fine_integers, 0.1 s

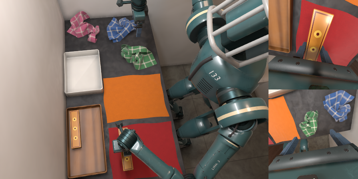R 339 -340 246, 0 0 -100, 0 -100 0, 110. L 469 225 77, 1 1 -100, -100 -1 -1, 46. Camera 511 372 1063, -12 -40 -91, -99 15 6
33929,-34040,24621,-31415,-2,2,11000,46927,22543,7738,-22244,22007,1,4553

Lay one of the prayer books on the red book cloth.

33920,-34046,24626,-31416,-2,-2,11000,44706,22757,7038,-22263,22034,34,3559
